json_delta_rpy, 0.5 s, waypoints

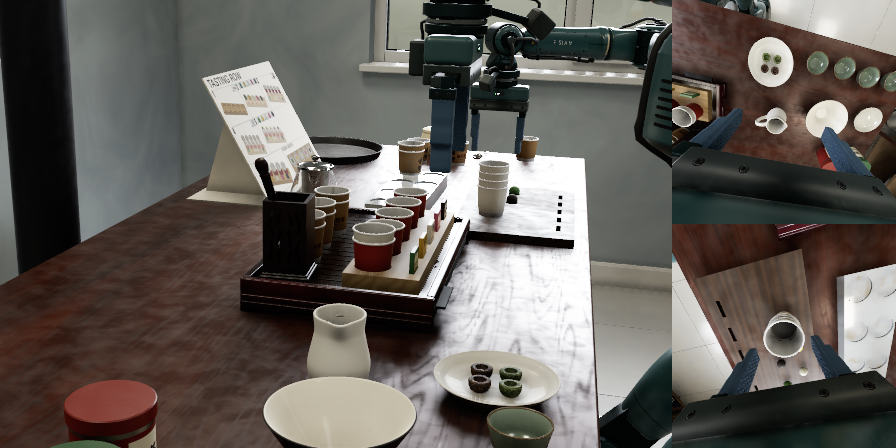R 392 -431 158, 0 0 -100, 100 0 0, 73. L 381 387 301, 0 0 -100, 0 100 0, 110. Base. Camera 264 1299 476, 24 -93 -27, -97 -26 2

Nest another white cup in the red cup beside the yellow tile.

{"right": {"position": {"x": 0.4, "y": 1.2, "z": -11.0}, "rotation": {"roll": -0.1, "pitch": 0.2, "yaw": 0.1}}, "left": {"position": {"x": 0.1, "y": 0.2, "z": -0.5}, "rotation": {"roll": 0.0, "pitch": 0.1, "yaw": 0.0}}, "base": {"forward": -0.1, "left": -0.1, "turn_left": 0.0}}
